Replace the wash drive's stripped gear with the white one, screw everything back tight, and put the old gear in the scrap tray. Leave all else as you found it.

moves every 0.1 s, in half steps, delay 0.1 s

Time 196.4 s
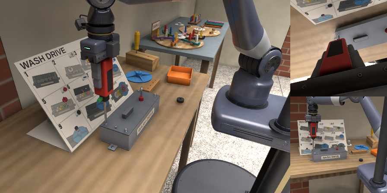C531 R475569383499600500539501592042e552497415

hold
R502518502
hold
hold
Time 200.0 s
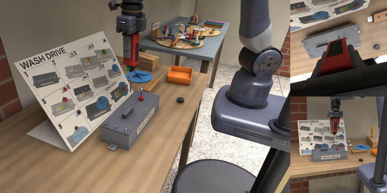C531 R493562427499600499539501592042e575480434

R529502564
R522500547
R514498533
R507498516
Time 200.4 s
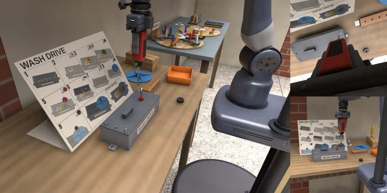C531 R498563438499600500539501592042e579479438

R504498504
hold
hold
R502506500
R504516500
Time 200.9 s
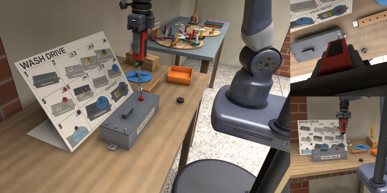C531 R498564438499600500539500592042e579479438

R502520500
R502516502
R502514502
R502512502
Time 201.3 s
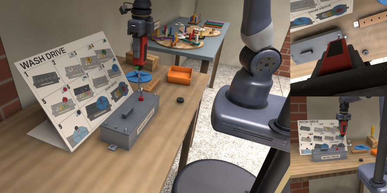C531 R498568438499600500539500592042e578479438

R502510500
R502508500
R502512500
R502516500
